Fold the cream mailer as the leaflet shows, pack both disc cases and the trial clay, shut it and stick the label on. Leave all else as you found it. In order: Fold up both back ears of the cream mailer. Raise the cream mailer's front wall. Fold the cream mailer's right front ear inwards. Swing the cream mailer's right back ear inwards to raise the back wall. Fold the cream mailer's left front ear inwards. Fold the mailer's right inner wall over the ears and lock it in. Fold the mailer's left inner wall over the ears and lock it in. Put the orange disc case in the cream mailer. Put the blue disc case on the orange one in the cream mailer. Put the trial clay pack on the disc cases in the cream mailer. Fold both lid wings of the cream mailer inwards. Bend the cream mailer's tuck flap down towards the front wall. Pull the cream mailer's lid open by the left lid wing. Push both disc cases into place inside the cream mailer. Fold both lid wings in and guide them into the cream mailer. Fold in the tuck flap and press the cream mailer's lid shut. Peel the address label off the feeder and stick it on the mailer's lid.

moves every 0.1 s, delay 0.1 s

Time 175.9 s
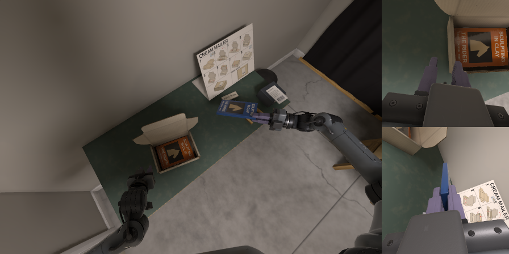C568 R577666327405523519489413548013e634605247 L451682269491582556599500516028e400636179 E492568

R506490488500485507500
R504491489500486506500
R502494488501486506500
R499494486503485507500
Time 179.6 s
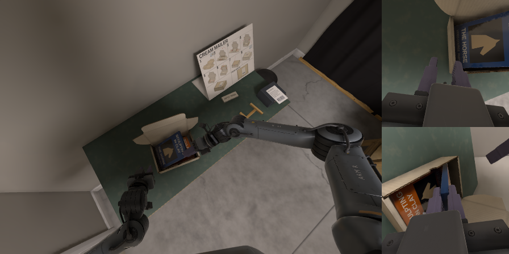C568 R495689287425559469445419479013e604605278 L451682269490582556599500516028e401636179 E492568

R500500500
hold
R500500500500500500540
R500500500500500500540
R500499500500500500540
R500499500500500500540
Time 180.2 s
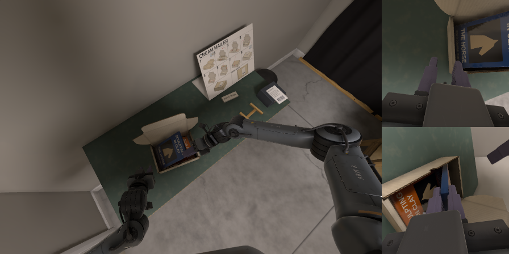C568 R495689287425559469445419479013e603605278 L451682269491582556599500516028e400636179 E492568

R500500500500500500540
R500500500500500500540
R500500500500500500540
R500500500500500500540
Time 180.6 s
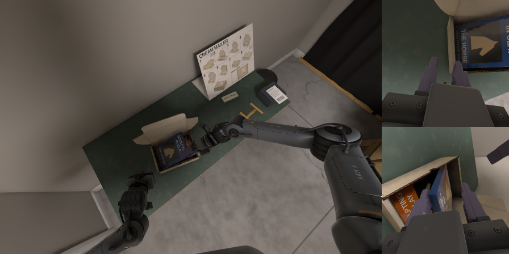C568 R495689287425559469445419479055e603605278 L451682269491582556599500516028e400636179 E492568

R500500500500500500539
R500500500
hold
hold
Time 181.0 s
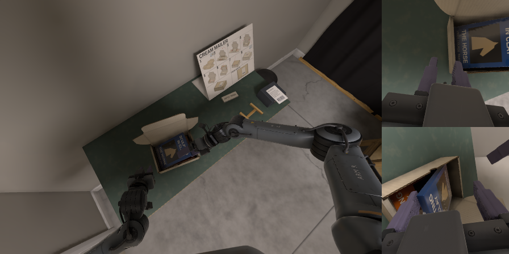C568 R495689287425559469445419479094e603605278 L451682269491582556599500516028e400636179 E492568

R500500500501500500500
R499503500502500496500
R497506499503500491500
R495508498505500488500
R495511498506500485500
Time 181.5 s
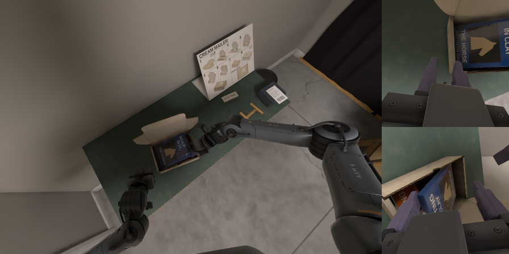C568 R494690287431566472438425476094e602605279 L451682269490582556599500516028e400636179 E492568

R497513499506500484500
R497514499506500484500
R498515499506500484500
R498516500506500484500
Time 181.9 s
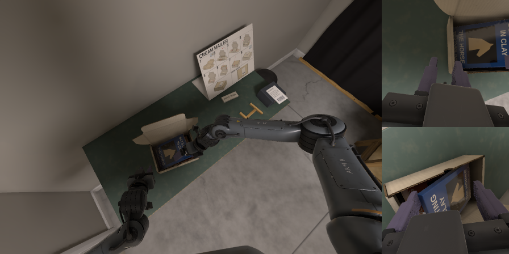C568 R493696286449583479422445470094e594603284 L451682269490582556599500516028e400636179 E492568

R499517500506500483500
R499518500506500484500
R500519500506500485500
R501519500506500485500
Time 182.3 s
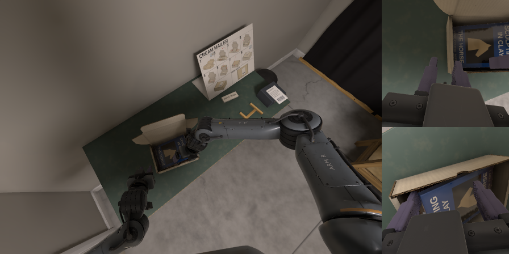C568 R492704286471595487411469466094e580603288 L451682269490582556599500516028e401636179 E492568

R500517500506500485500
R499514500506500486500
R500509500506500485500
R500504499506500485500
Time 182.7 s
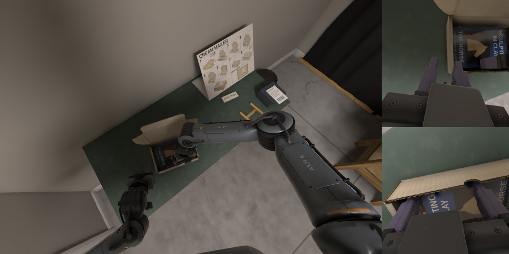C568 R493711286496600497407496464094e559605287 L451682269490582556599500516028e401636179 E492568

R499500500505500487500
R500499500504500489500
hold
R500501500501500498500
